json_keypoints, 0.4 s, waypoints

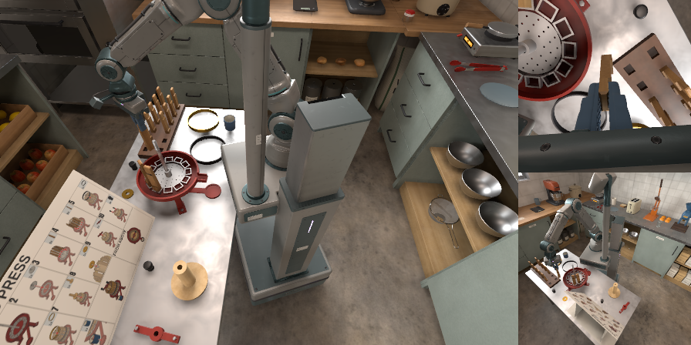R 230 468 228, 0 0 -100, 81 58 0, 8. Base. Camera -516 276 840, 58 -18 -80, -28 -96 1
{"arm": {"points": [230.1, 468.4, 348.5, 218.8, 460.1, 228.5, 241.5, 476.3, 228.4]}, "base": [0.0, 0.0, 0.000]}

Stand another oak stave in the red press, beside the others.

{"arm": {"points": [189.2, 476.4, 369.0, 186.3, 466.6, 249.0, 192.0, 485.8, 249.0]}}
